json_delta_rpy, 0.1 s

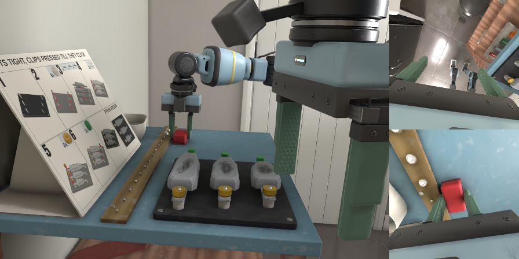R 518 -530 23, 1 0 -100, -96 27 0, 40. L 492 207 182, 0 0 -100, 0 -100 0, 110. Base. Camera 640 464 303, -16 -95 -25, -99 15 3

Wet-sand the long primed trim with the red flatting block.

{"right": {"grip": 0.04}}
